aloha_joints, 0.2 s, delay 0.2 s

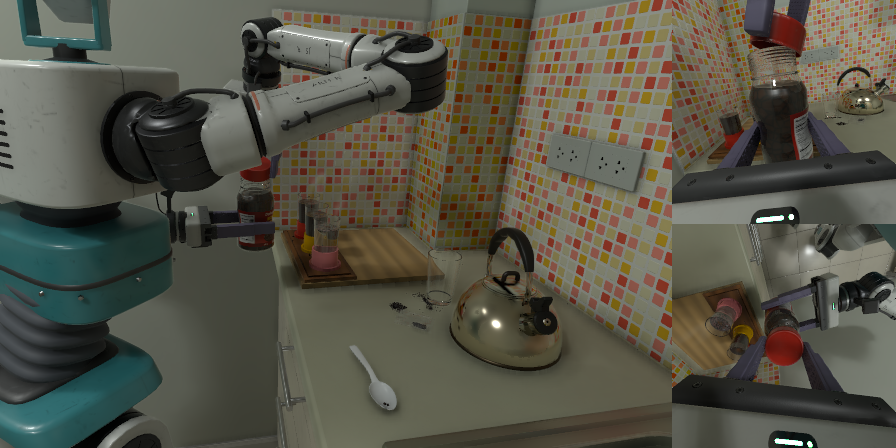R joints 113 44 -84 125 -77 81 -118, 383 -80 253, 24 27 -93, -40 91 16, 64. L joints 24 31 -77 125 131 41 76, 405 -86 130, 74 -67 0, -67 -74 0, 76. Torso joints 387. Base. Camera -332 -654 437, 84 45 -32, 48 -87 5
[0.417, 0.536, -1.350, 2.189, 2.278, 0.717, 1.335, 0.60, 1.967, 0.763, -1.470, 2.175, -1.336, 1.405, -2.065, 0.50, 0.387, 0.000, 0.000, 0.000]

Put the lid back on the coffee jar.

[0.417, 0.537, -1.349, 2.190, 2.279, 0.717, 1.334, 0.52, 1.965, 0.713, -1.480, 2.122, -1.331, 1.424, -2.073, 0.42, 0.387, 0.000, 0.000, 0.000]
